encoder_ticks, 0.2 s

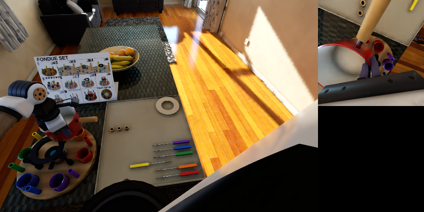R joints -73 90 86 113 89 93 37, 680 132 928, 1 -1 -100, -97 -22 -1, 5. Torso joints 647. Base. Camera 238 -39 1435, 57 -33 -76, -50 -87 0
1214,3069,3028,3332,3061,3104,2474,5,647,0,0,2048

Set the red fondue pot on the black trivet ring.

1141,3072,3025,3335,3061,3105,2562,0,647,0,0,2048
